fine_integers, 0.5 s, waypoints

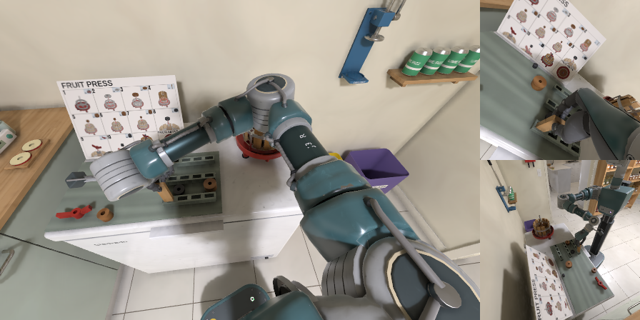R 485 47 127, 0 0 -100, 94 -35 0, 7, tips 15 34 124, 24 56 126, 7 56 125, -10 40 62, -21 38 55. Base. Camera 122 -37 589, 56 -29 -77, -46 -89 0
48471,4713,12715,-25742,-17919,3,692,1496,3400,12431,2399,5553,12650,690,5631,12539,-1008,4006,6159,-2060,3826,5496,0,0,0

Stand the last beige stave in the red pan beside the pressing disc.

48540,4506,18246,-25770,-17859,18,0,1757,5200,11825,2183,4607,12320,597,4767,12146,-1028,4031,6157,-1997,3805,5503,-6,7,1
